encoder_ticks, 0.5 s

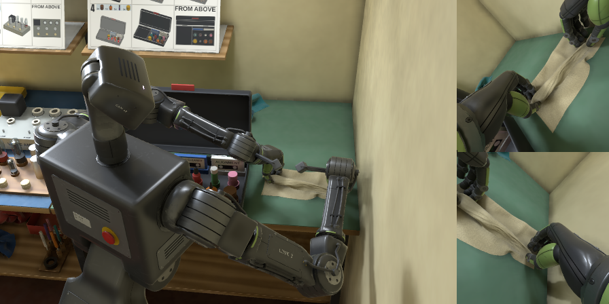R joints 31 36 -23 91 45 -64 -1, 576 -259 837, 10 3 -99, 93 36 10, 10, tips 15 35 124, 21 61 126, 4 60 125, -12 61 122, -28 63 109. L joints 78 5 -102 85 35 -72 91, 530 -81 837, 10 -1 -99, -99 9 -10, 12, tips 15 -33 124, 21 -60 125, 4 -61 125, -13 -61 121, -28 -63 110. Torso joints 403. Base. Camera -544 -718 1953, 62 46 -63, 57 -82 -4
2405,2460,1786,3088,2556,1317,2032,10,15,35,124,21,61,126,4,60,125,-12,61,122,-28,63,109,2940,2103,891,3017,2444,1233,3078,12,15,-33,124,21,-60,125,4,-61,125,-13,-61,121,-28,-63,110,403,0,0,2048

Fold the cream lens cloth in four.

2399,2462,1787,3089,2557,1319,2032,25,15,24,125,21,63,125,4,64,125,-12,65,122,-28,66,109,2935,2098,891,3026,2439,1222,3087,28,15,-22,125,21,-65,125,4,-65,125,-13,-65,121,-27,-67,110,403,0,0,2048
